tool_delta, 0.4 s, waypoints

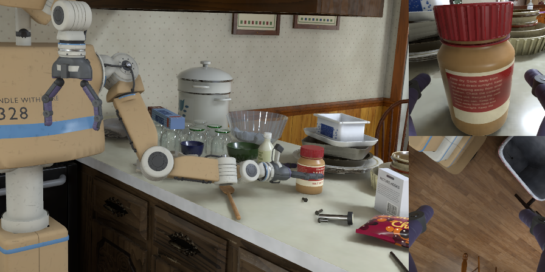R -289 238 1230, 0 100 0, 98 0 -22, 100, tips 0 -59 146, 0 58 147. L 343 456 1701, 86 8 50, 50 1 -87, 110, tips 0 64 146, 0 -63 147. Camera 527, 1 21 98, 100 -4 0

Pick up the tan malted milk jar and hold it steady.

R500500500500500500501t500500500i500500500 L492501558499501500500t500500500i500499500
